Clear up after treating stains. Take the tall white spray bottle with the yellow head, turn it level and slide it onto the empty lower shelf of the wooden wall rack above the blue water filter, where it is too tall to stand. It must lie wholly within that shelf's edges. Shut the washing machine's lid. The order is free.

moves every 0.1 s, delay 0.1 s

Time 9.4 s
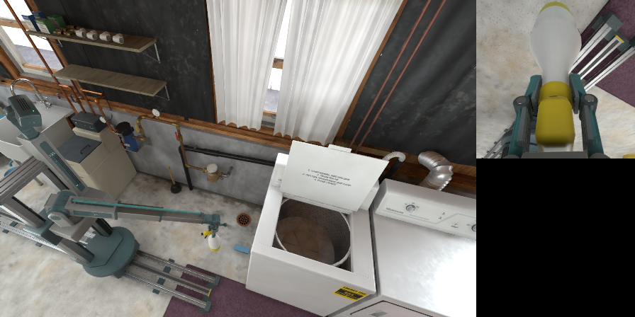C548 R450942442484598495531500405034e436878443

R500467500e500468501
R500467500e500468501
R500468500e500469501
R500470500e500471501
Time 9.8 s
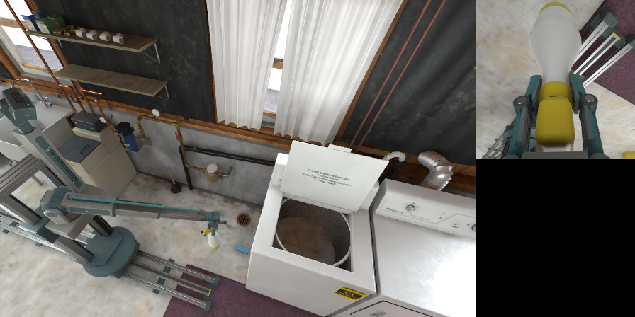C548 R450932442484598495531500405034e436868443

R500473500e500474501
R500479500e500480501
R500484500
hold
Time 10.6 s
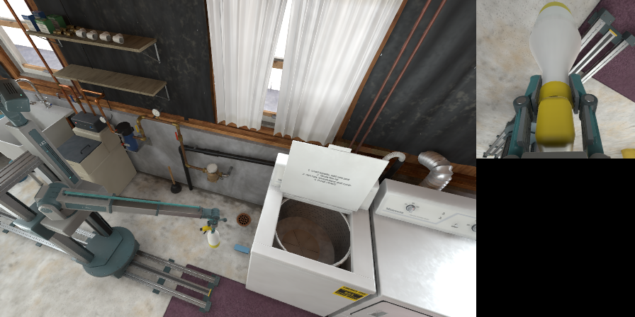C548 R450922442484599495531500405034e436858443

R488474508500499500500
R480457513500497500500
R475447516500494500500
R472440519500490500500
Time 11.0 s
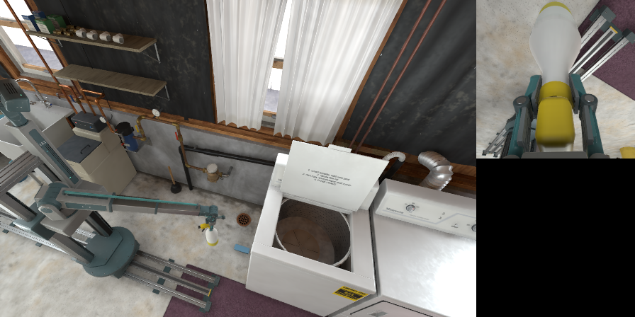C548 R446914445484598495533500406034e433852445

R469438521500487500500
R469437522500483500500
R469438521500480500500
R471441520500478500500
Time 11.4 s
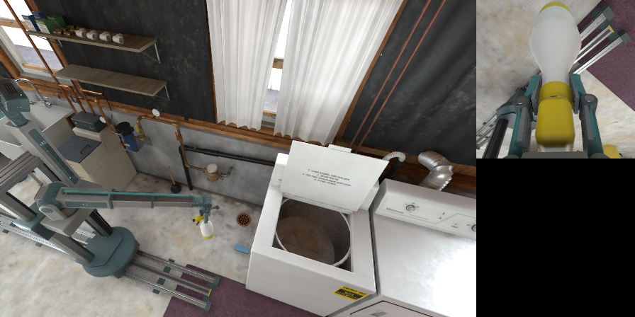C548 R436894452485598492548500412034e422834452

R472445519500477500500
R474448518500476499500
R474449518501476499500
R474450518501476500500
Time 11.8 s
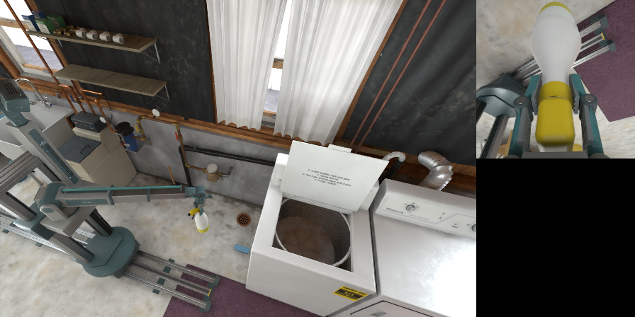C548 R427876459488599488570500428034e411818460

R475450518501476500500
R475451519500475500500
R475451519500475500500
R474451519500476500500
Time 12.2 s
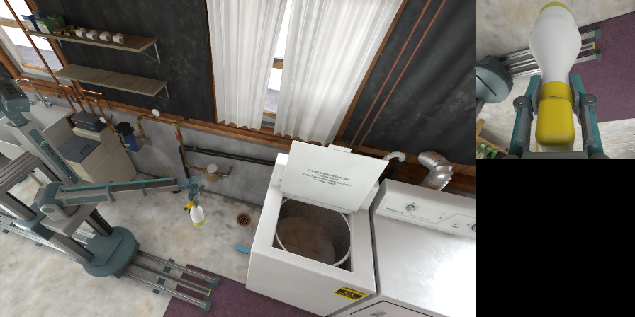C548 R419861465492599486587500451034e400803466

R474451520500476500500
R474451520500476500500
R474452520500476500500
R474452520500476500500
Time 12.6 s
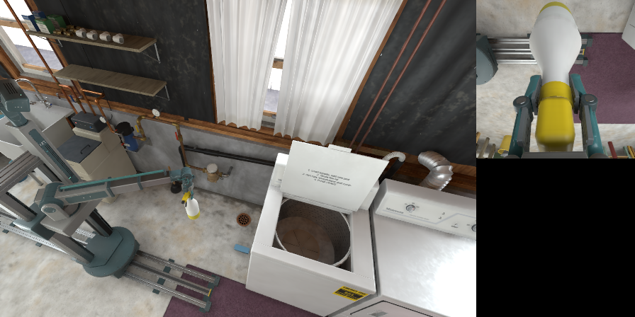C548 R410845472496599484597500477034e389790473

R474452520500476500500
R474452521500476500500
R474452521500476500500
R474453522500476500500
